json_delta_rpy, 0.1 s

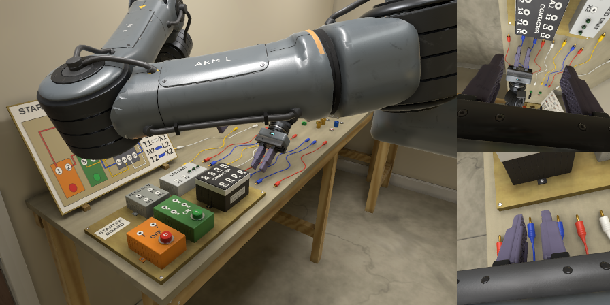R 441 -138 874, 3 77 -64, 100 -3 0, 22. L 461 77 1080, 0 -50 -87, 100 0 0, 75. Base. Camera -19 642 1353, 54 -72 -43, -80 -60 0

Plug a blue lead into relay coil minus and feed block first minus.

{}
